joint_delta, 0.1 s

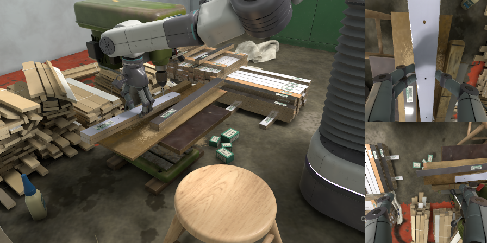R joints 99 1 -82 80 70 -93 -13, 669 109 302, 0 0 -100, 0 100 0, 126, tips 0 -75 146, 12 74 147, -12 74 147. L joints 57 41 -20 51 -133 75 -10, 688 511 77, 4 0 -100, 100 5 4, 34, tips 0 25 145, 12 -27 146, -12 -26 146. Torso joints 26. Camera 72 1021 512, 55 -65 -53, -78 -63 -3

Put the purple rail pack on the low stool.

L467528508559520518521485t500479492i500518495m500518495
